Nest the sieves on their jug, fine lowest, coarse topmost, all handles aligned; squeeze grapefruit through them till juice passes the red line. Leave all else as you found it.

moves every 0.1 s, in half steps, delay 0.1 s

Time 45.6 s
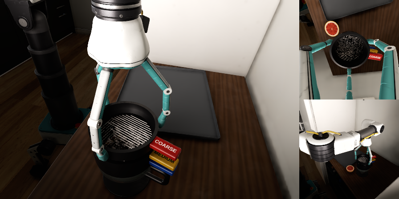C539 R491567312500600500563500422125t500433699i560535700m439536699e401494313

R498510502500500498500
R498510502
R498508502
hold
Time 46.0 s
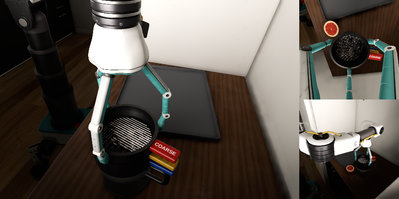C539 R491569312500600500563500422125t500433699i560535700m439536699e401494313

R498496502
R498496502
hold
hold
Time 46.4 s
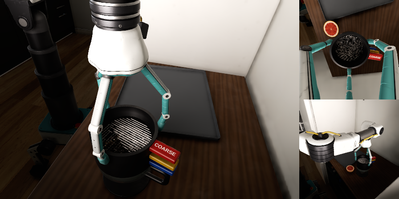C539 R491569312501600500563500422125t500433699i560535700m439536699e401494313

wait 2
Rt499516501i479488501m522487501
Rt500505501i494497501m506496501
Rt500499500i501500500m499500500
Rt500499500i501500500m499501500
Rt500498500i501501500m499501500
Rt500498500i502501500m498501500
Rt500492500i505503500m495502500
Rt500490500i507504500m493503500
Ri505502500m496502500
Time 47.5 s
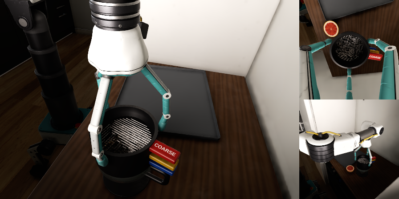C539 R491569312501600500563500422135t500428699i564538700m435538700e401494313

hold
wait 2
R498484504
R495468505t500503500i499499500m502499500
R483446508502508496500t500509500i494496500m507496500
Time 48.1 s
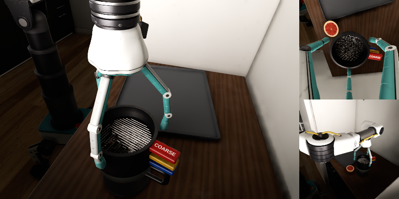C539 R491569312500600500563500422146t500421699i569540700m431540700e401494313

R466436514505516493500t500512500i491494500m510494500
R443444519512532485500t500512500i491495500m510494500
R426462527519544480500t500512500i490495500m510494500
R416480530525556477500t500512500i490495500m510494500
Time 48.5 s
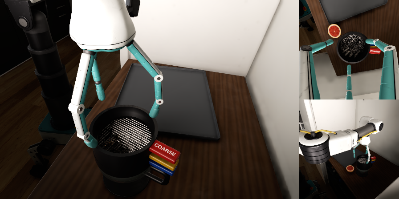C539 R486560314506600503555499416119t500435699i559534700m443533699e394491312

R414490532529560475500t500512500i490494500m510494500
R416494532533562476500t500512500i490494500m511494500
R418496530535562476500t500512500i490494500m511494500
R422496529539562478500t500512500i490494500m510494500e368442528
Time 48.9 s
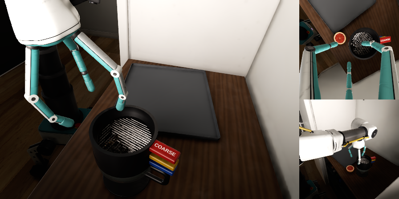C539 R474558319521597513526507404088t500452699i545526700m456525699e372481311

R426498527541562479500t500505500i490494500m510494500
R433504524545560481500t500505500i491494500m504498500
R439514521546558483500t500504500i495497500m504498500
R450528516548556486500t500503499i497499499m503498499
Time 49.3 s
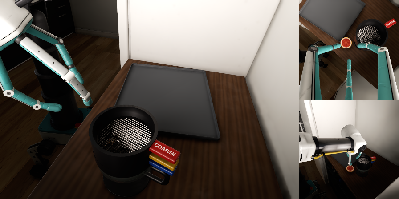C539 R465558323536590523499525403066t500461700i534520700m466519700e352472316

R463542510550554486500t500509498i489494497m513492497
R475558505554552488500t500502500i497498500m502499500
R486570500556550489500t500498501i502501501m497502501
R492578499558548491500
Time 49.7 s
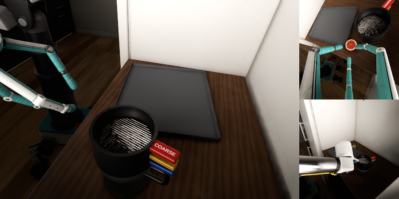C539 R459564326553578534472554420051t500467699i527516699m473516698e340473321

R494584499558546491500
R494592499557542493500
R494598501555538495500
R496602502547530498500
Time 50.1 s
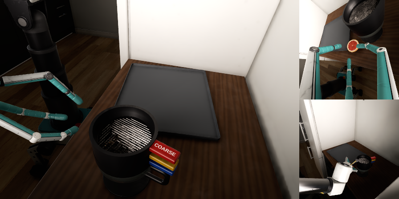C539 R459577326566563542459576450058t500464699i530518699m469518699e337484321

R498600502536522498500
R498584502e531548490
R498562502510508499500e545512481
R498536504e541490481
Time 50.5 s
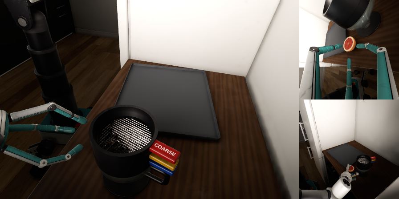C539 R459591326572553546456585471058t500464699i530518699m469518699e340496320

R498518504500502502500e530488485
hold
hold
hold
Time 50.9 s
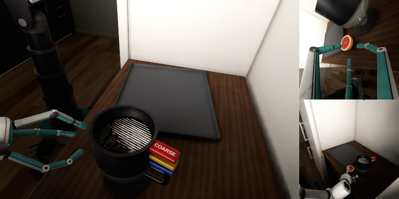C539 R459595326572553545455585472058t500464699i531518699m469518699e344495318

hold
hold
hold
R502496502
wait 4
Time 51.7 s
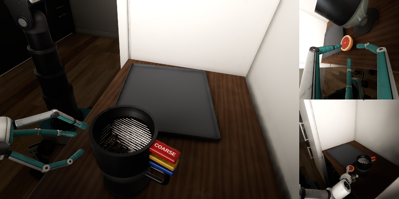C539 R459595326572553545455585472058t500464699i531518699m469518699e344494318

R505502507e519500492
R515508512e527494489
R526516519e549488482
R533522524e563486477
R539526527e571490476
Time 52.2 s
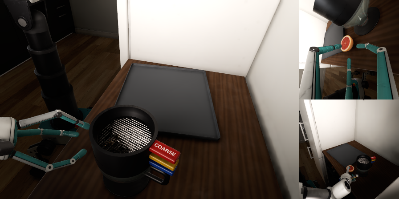C539 R461596327572553545455585472058t500464699i531518699m469518699e347494317

R539528527e573494479
R535526524e564500484
R528518521e550498488
R516510514e535500492
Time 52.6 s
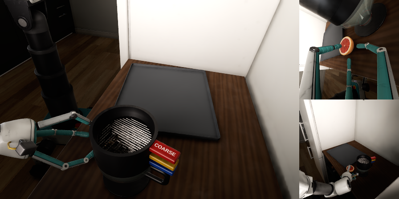C539 R467601331572553546455585472058t500464699i531518699m469518699e357492314

R507504509e521502496
Re512502497
Rt500503500i498499500m502499500
Rt500505500i496497500m504498500
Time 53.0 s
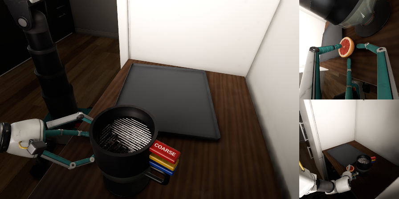C539 R469602332572553545455585472058t500464699i531518699m469518699e360492313

Rt500505500
Rt500505500i496498500m504498500
Rt500505500i496498500m504498500
Rt500505500i496498500m504498500
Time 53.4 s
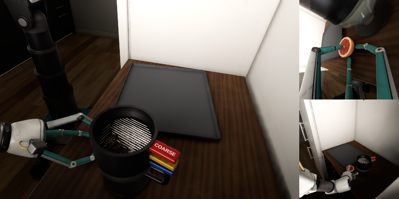C539 R469603332572553545455585472048t500470699i526515699m473516699e360492313

Rt500505500i496498500m504498500
Rt500505500i496498500m504498500
Rt500505500i496498500m503498500
Rt500505500i495497500m504498500
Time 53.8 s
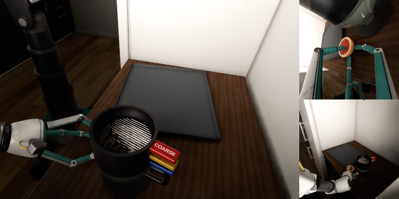C539 R469602332572553545455585472036t500477699i522513700m478513699e360492313

Rt500505500i495497500m504498500
Rt500505500i495497500m504497500
Rt500506500i494497499m505497500
Rt500506500i493496499
Rt500502499i497498499m506496499
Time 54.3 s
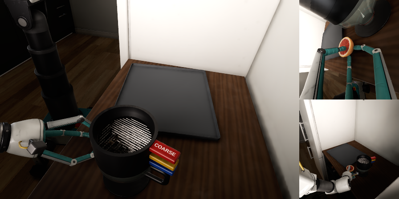C539 R469602332572553545455585472031t500482700i520512701m479513700e360492313

Rm507495499
Rt500505498i495497498m504497498
Rt500511497i489494496m510494496
Rt500515496i483490494m516491494
Rt500517495i481488493m519489493
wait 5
R498498500
hold
hold
hold
R493486507e500492498
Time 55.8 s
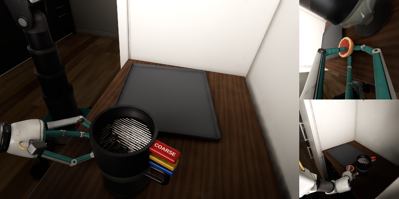C539 R469602332572553545455585472027t500484700i518511700m481512700e360492313

R490474515e486484502
R483450528498500500500e461474507
R479426538496500502500
R479402542485498510500
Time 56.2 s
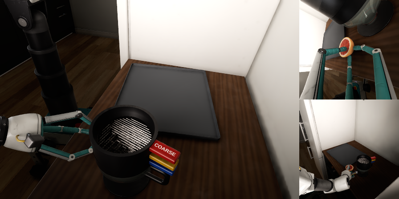C539 R468600334572553545455585472027t500485700i519511700m481513700e358490313

R481384542476498519500
R486386535467496524500e470390518
R490400529467496526500e500382514
R495414524467496524500e527380513
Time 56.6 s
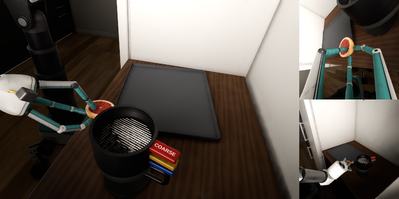C539 R464583340565566538447575461027t500485700i519511700m482513700e348478317

R495422522469496524500e546372516
R497426522471496525500e564364522
R497430522471496525500e579356532
R499434522471496525500e591354543
